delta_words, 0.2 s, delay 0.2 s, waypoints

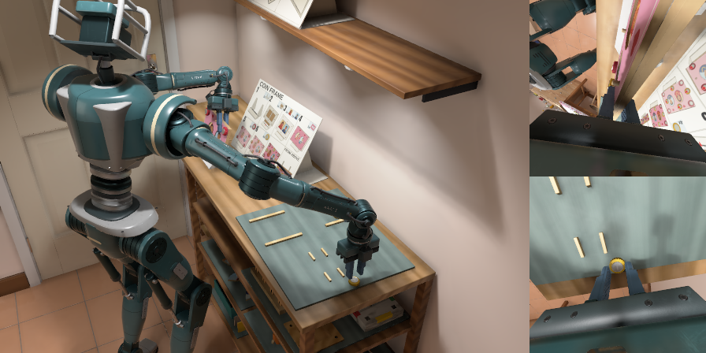R 242 1033 1056, -1 100 0, 89 1 45, 26. L -174 929 1723, -3 82 -57, 85 32 41, 12. Base. Camera 1879, -1 55 83, 100 1 0

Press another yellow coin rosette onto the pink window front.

R right 2 down 16 near 4 ccw 1 L left 1 down 8 tipaway 0 close 12 B501500500
